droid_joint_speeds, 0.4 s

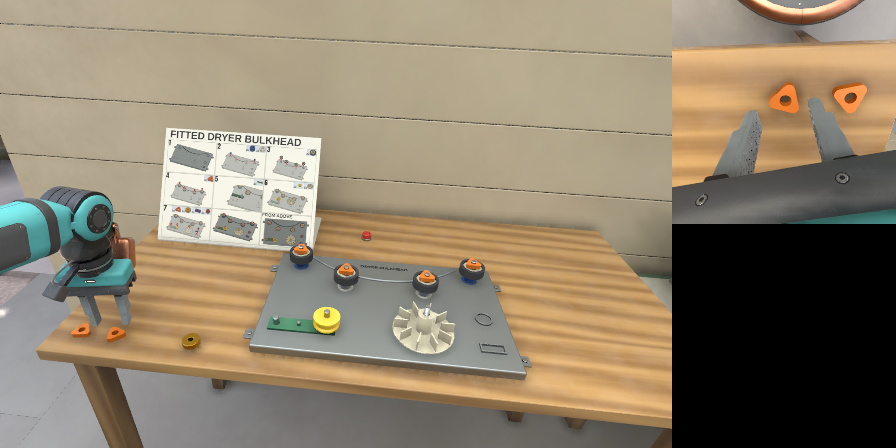R joints -12 -29 131 0 78 -19, 353 65 48, 0 0 -100, -53 85 0, 44. Camera 29 -547 595, 78 36 -50, 44 -90 4

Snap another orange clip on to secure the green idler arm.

[0.00, 0.04, 0.12, -0.01, -0.14, -0.03, 0.60]
